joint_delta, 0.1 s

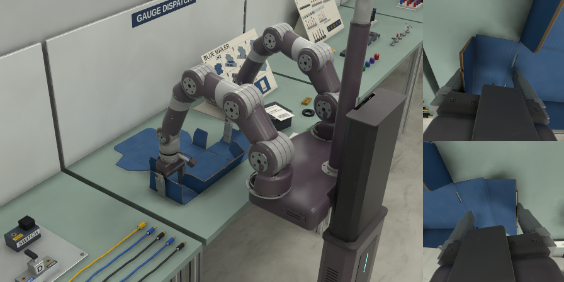R joints 10 37 32 83 19 32 -26, 468 -219 47, -1 18 -98, -1 -98 -18, 94. L joints -4 42 30 84 6 24 -3, 470 153 16, 0 -4 -100, -2 -100 4, 94. Torso joints 737. Base. Camera -586 1309 1174, 52 -67 -53, -79 -62 2

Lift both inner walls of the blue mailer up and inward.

R505482504504554526451500 L499500501499514501486500 B500500500
